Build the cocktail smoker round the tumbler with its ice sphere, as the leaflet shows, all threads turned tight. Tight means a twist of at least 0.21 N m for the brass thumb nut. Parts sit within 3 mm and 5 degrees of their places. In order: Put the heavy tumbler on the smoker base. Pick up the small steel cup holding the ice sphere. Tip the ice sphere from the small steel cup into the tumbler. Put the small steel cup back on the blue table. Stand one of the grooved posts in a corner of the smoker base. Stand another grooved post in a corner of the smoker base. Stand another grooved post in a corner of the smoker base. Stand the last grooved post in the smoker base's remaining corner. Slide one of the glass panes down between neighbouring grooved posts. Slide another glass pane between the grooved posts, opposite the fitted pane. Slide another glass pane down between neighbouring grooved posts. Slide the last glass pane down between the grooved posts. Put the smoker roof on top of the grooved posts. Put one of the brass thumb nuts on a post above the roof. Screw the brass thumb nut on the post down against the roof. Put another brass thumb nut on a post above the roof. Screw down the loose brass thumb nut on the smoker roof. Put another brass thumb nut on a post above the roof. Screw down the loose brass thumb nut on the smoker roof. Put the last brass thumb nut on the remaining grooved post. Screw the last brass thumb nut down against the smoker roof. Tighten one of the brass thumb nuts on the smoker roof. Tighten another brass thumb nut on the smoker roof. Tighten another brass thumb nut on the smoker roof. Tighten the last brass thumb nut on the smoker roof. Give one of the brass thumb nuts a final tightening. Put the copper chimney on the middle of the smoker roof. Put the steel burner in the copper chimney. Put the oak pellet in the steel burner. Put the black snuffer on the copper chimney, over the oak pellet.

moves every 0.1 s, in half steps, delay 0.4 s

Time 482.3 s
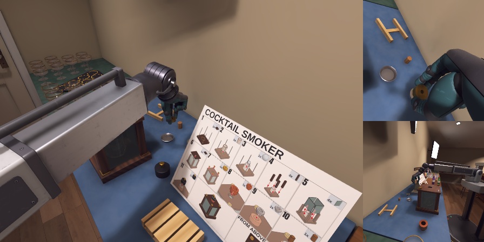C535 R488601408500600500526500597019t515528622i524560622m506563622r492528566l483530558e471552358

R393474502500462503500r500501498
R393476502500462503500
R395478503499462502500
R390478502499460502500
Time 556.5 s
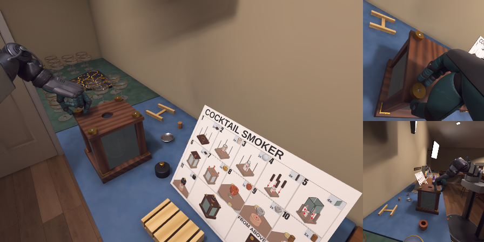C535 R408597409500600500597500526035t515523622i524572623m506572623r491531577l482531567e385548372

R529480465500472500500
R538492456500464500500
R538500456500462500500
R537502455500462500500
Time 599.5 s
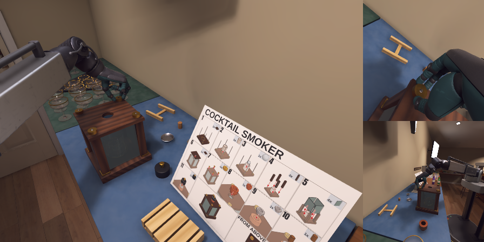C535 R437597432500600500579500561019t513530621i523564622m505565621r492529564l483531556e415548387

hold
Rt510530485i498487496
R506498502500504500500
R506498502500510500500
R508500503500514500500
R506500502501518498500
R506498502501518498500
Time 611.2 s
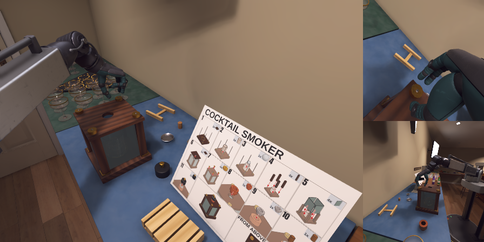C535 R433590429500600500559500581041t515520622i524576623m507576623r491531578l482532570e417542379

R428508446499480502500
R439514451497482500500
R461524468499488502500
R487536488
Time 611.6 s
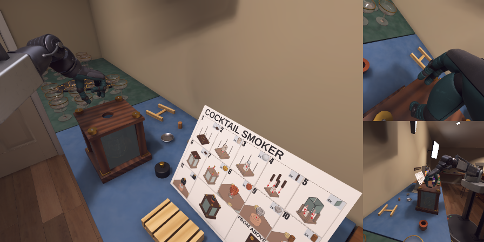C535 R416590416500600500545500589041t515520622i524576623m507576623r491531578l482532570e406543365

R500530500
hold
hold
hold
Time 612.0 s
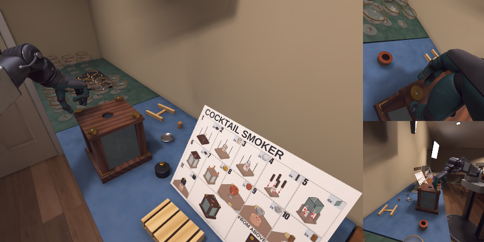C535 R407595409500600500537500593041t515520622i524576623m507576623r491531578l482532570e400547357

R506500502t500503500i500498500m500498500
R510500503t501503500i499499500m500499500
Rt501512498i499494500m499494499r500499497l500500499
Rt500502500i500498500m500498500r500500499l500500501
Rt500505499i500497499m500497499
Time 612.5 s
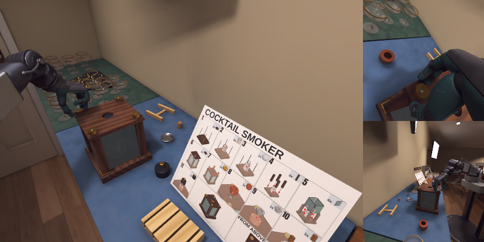C535 R407596409500600500537500593041t515520622i524576623m507576623r491531578l482532570e400548357

Rt500496501i501500500m500500501r500500501
Rt500498501i500499500
Rt500502501i500498501m500497501
R503500502i500496500m500495500
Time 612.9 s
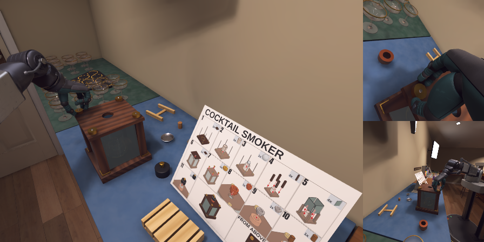C535 R408597410500600500537500593030t515526621i524572623m506572622r491531578l482532570e401548357

Rt500505500i500495500m500494500r500500499
Rt499500500i500493500m500494500
Rm500495500
Ri500495500m500494500
R503500500i500494499m500499500
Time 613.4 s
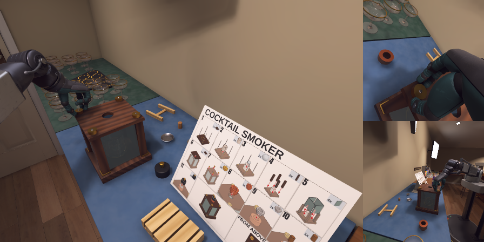C535 R408597410500600500537500593027t515526622i524568623m506568623r491531579l482532570e401548358

R503500500500502500500t501507498i499497499m500497498
R503500500500506500500t502519494i498492498m500491496r500499496l501500498
R501500498500512500500t503529489i497487497m499486494l502499496
R503498500500518500500t503523492i498489497m499489495r500499496
R503498500500520500500m499488495r500499496l502499496
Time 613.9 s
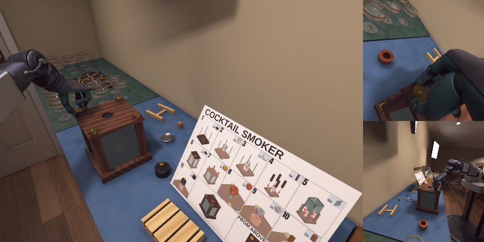C535 R408597410500600500538500593023t515525622i524562623m506564624r491531578l482532570e401548358

R503500500500522500500r500499496l501499496
R504500498500522500500t505525490i498488496m500487494r500499496l501499496
R504498498500522500500t507528488i498487496m500485493r500499496l501499496
R504498498500522500500t508530487i498485496m499484493r500499496l501500497
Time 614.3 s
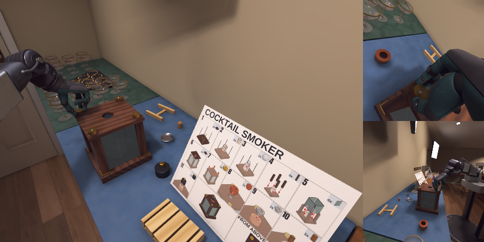C535 R408597410500600500547500588019t513528622i523562623m506563623r491530575l483531567e398548359

R503500500500498500500m498483492r500499496l501500497
Rr500499496
Rt510530487r500499496l500501498
hold
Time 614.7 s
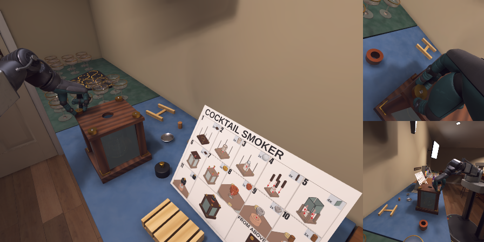C535 R408597410500600500561500580019t511529621i524561623m507563623r492529571l484530561e394548360

hold
Rr500500497l500501499
R504498501500506500500
R507498500500512500500t510530486i496485495
R507500500500514500500
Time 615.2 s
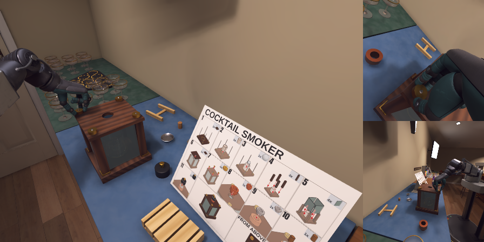C535 R408597410500600500558500582018t512529622i525561623m504562622r492528566l483531558e396549360

R507500500500514500500m501486494r500501498
R506498502500510500500
hold
hold
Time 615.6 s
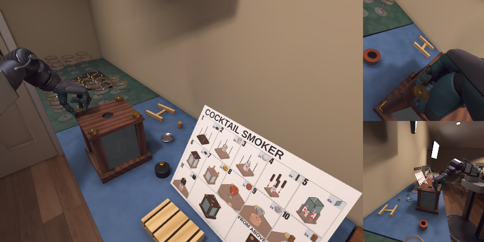C535 R408597410500600500563500578017t512529622i525561623m504561622r492528565l483531556e394549361

R506500502500504500500
R506500502500510500500t511531486i496483495m501487494
R506498502500514500500
R506498502500514500500
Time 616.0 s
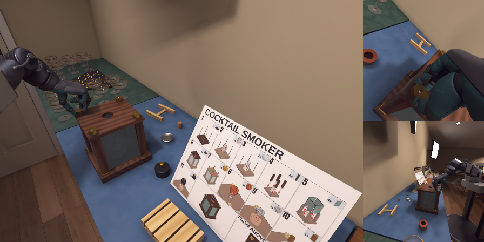C535 R408597410500600500566500575018t512528622i525561623m504561622r492529564l483531556e394548361

R504500501500512500500
R504500501500508500500
hold
Rt513532486
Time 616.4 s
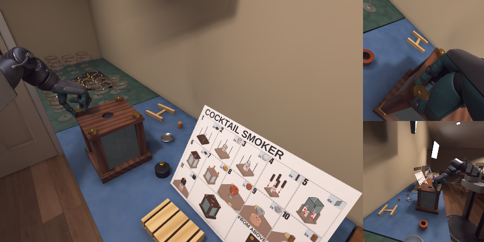C535 R408597410500600500572500570018t512528622i526560622m505561622r492529564l483531556e392548363

hold
R504498501500504500500t514532485i495483494
R504498501500510500500
R504500501502514501500
R506500502502516501500
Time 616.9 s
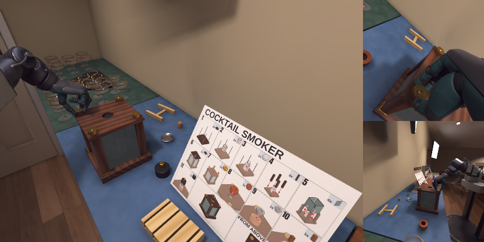C535 R408597410500600500574500568017t512528622i526560622m505561622r492529564l483531556e392548363

R506498502500514500500
hold
hold
Rt515532485i494482493
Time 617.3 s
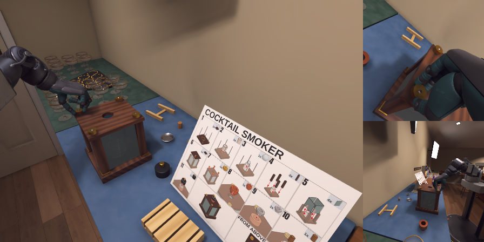C535 R408597410500600501578500563018t512528622i526560622m505561622r492529564l483531556e391548364

R506500502500506500500
R504498501500512500500
R502498504500512500500i498481494m501491496
hold
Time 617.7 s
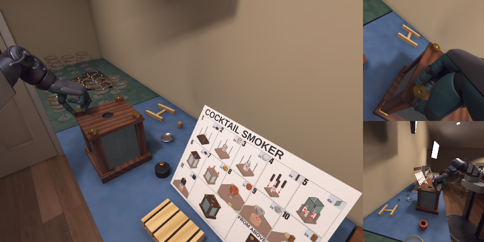C535 R408597410500600500580500560018t512528622i526560622m505561622r492529564l483531556e390548365

R502500501500498500500
R503500502502498501500
Rt512532485i496479493
hold
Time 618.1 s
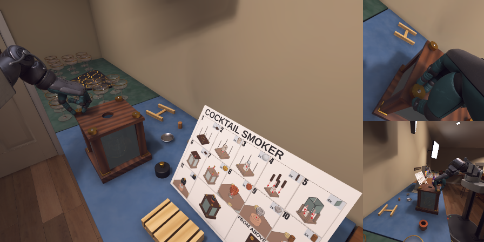C535 R409597409500600500584500555018t514527622i523562623m506559622r492529564l483531556e389548366

hold
hold
R504500501500500500500
hold
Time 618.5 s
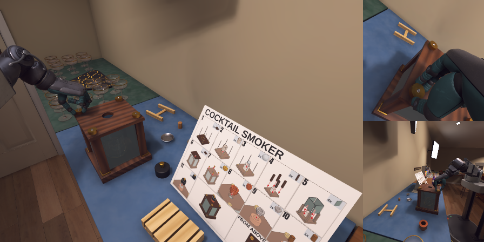C535 R409597409500600500583500556018t515528622i523562623m507559622r492529564l483531556e390548365

hold
hold
R503500500500500500500
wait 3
Rt510529488i497481494m499493497
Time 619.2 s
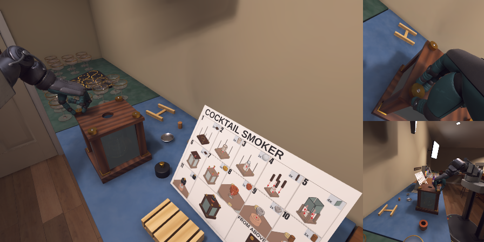C535 R409597409500600500582499557018t515528622i523563623m507559622r492529564l483531556e390549365

Rt505514496i499492498m499497499
Rt500499500i500501500m500501500r500500501
Rr500500501
Rr500500499
Rt501500500i499500500m500501500r500500499
Rt501499500i500501500m500503500r499500500
Rt501496499i500505500m500508500r500500502l500500502
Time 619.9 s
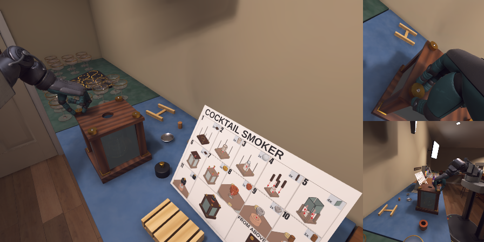C535 R409597409500600500582499557022t515526622i523565623m507560622r492529565l483531556e390548365

Rt501494499i500509499m500510500r500501506l500500504
Rt500497500i500507500r500501505l499500507
Rt500500501i500503500m500505501l500500510
Rr499502508l499501507
Rr499501503l500501503
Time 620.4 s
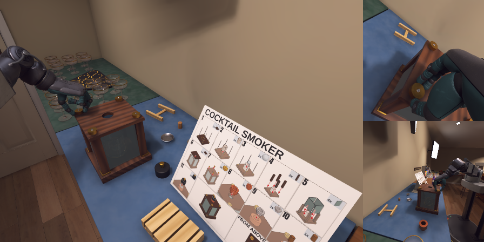C535 R409597409500600500582499557031t516522621i523569623m507567622r492529567l483531558e390549365

Rm499500500r499501503l500501504
Rr500501503l500501504
Rr500501503
R503484502499504502500t499497500i501504500m500504500
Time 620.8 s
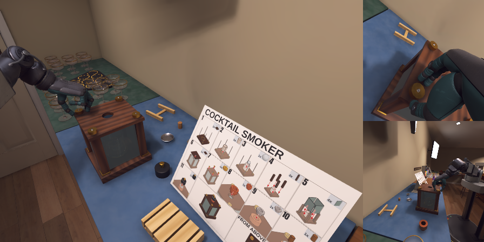C535 R409597409500600500583499557035t516522622i523572623m507572623r491531575l482532567e390549365

R504464505
R518460516500494500500
R535466529500482500500i500501500
R551476541500472500500
R558488546500466500500
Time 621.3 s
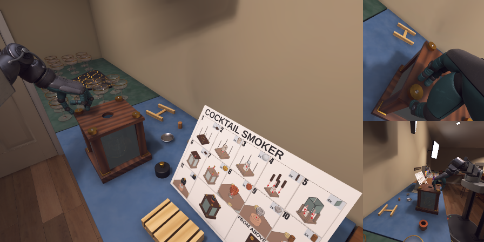C535 R409593410500600500583500555040t515521622i524575623m506575623r491532578l481532570e390545366

R559492548502464501500
R559492548502464501500
R562494547500464500500
R564494548500464500500
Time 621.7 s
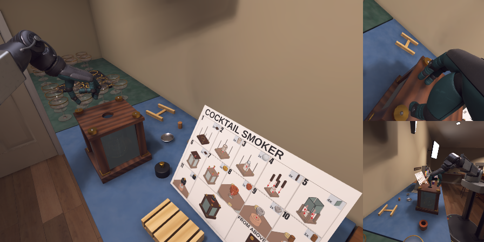C535 R418588418500600499572500570042t515519622i524576623m506576623r491532578l481532570e401540371

R556512542500470500500
R545534534502476501500
R529546522503484500500
R513546510
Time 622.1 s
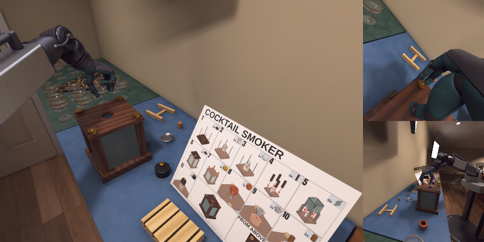C535 R431586428500600499550501586042t515519622i524576623m506576623r491532578l481532570e417539378

R503532500500498500500
R501512498
hold
R503500500
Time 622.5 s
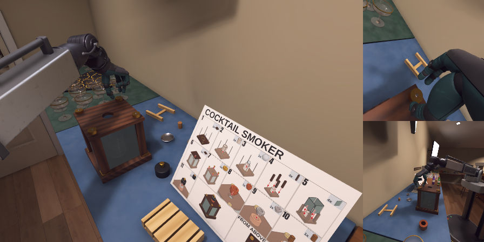C535 R437595434500600500539500592042t515519622i524576623m506576623r491532578l481532570e425546382

Rt500502500i500499500m500499500
R504500495l501500501
R505498494t501509498i499496500m500496499r500499499l501500500
R505498494t500502500i500498500m500498500r500499500l501500501
Rt500505499i500497500m500497500
Rt500497500i500499500m500499500
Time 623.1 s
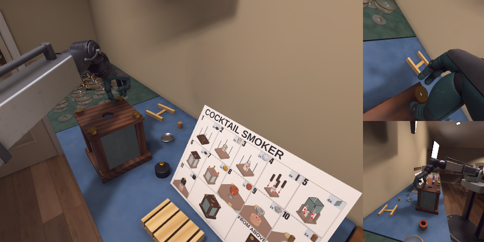C535 R437597433500600499539501592041t515520622i524576623m506576623r491532578l481532570e426548382

R503500500t500499500i500499500m500499500
Ri500499500r500500499
Rt500504500i500495500m500496500
Ri500494500
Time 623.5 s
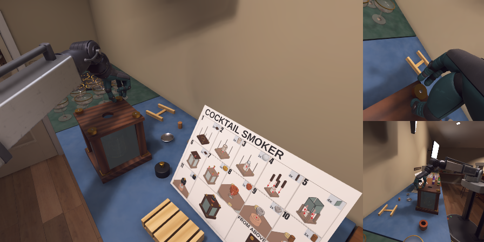C535 R438597432500600499539501592033t515524622i524572623m506572623r491531579l482532571e426548381

Rt500504500i500494500m500495500
Rt500503500i500494500m500495500
Rt500499500i500494499
R504498501500502500500i500494499m500495500
Rt500503500i500498500m500499500
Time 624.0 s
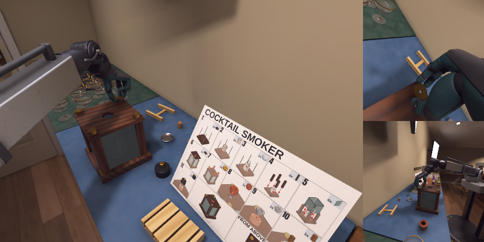C535 R438597432500600499539501592026t515527622i524567623m506568623r491531578l482532571e426548381

Rt501516496i499493499m500495498r500499497l501500498
R501500498500504500500t503528489i498488497m500490495r500499496l501499496
R503500500500510500500t503532486i497484496m499486494r500499496l502499496
R503500500502516501500t503530486i497484495m499487494r500499496l502499496
